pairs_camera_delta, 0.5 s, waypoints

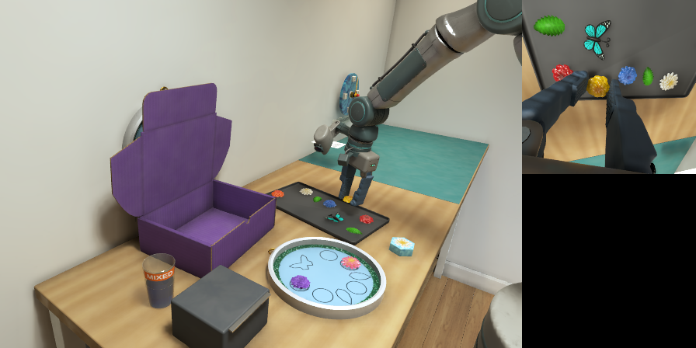R 240 59 1020, -12 87 47, -51 -46 73, 34. Base. Camera 1292, 5 -93 -37

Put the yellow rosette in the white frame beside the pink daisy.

position x=-60 y=+44 z=-151 rotation rx=-1.7 ry=+24.4 rz=+9.5 grip=-2 | base forward=+0 left=+0 turn_left=+0.0
